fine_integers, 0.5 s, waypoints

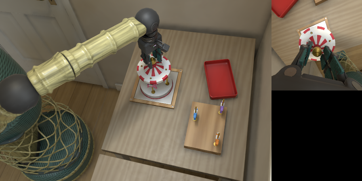R 824 -83 221, -1 2 -100, -87 -50 0, 37. Camera 816 -785 1177, -7 51 -86, 98 -11 -15
82357,-8280,22117,-27128,15693,280,3691

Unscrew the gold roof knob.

82337,-8174,21956,-17195,26340,274,3692
